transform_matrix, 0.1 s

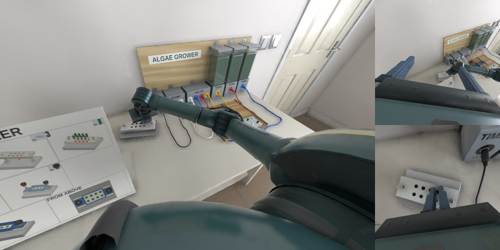R 616 -49 916, 50 8 -86, 14 -99 -1, 9. L 413 173 1360, 82 -46 -35, -56 -79 -26, 110. Base. Head -26 43. Camera 103 -36 1327, 65 -32 -69, -44 -90 0
right matrix: 0.852 0.143 0.503 0.616 0.120 -0.990 0.079 -0.049 0.509 -0.007 -0.861 0.916; gripper: 0.009
left matrix: 0.153 -0.557 0.816 0.413 -0.410 -0.787 -0.460 0.173 0.899 -0.265 -0.349 1.360; gripper: 0.110
base: 0.000 0.000 0.000
head: -0.457 0.759

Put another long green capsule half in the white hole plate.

right matrix: 0.853 0.144 0.502 0.616 0.120 -0.990 0.079 -0.049 0.508 -0.007 -0.861 0.915; gripper: 0.019
base: 0.000 0.000 0.001
